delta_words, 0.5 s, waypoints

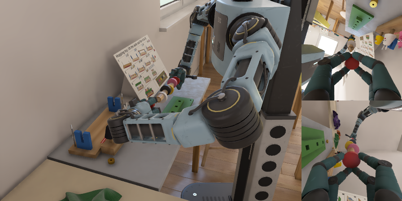R 101 490 1122, -33 -16 -93, 11 -99 14, 28, tips 19 -23 130, 19 21 130, -19 5 130, -19 -4 131. L -19 424 760, 31 21 93, -90 37 22, 2, tips 20 8 128, 19 -10 129, -19 -11 129, -19 12 130. Base. Camera 631, -1 47 88, 100 3 0

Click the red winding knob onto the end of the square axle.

R up 1 tipaway 0 close 15t499533483i510452461m500457456r500544453 L left 1 up 6 away 3 tipaway 2 ccw 1 tipright 5 close 2t498492496i500517491m500518491r500480490 B500500500
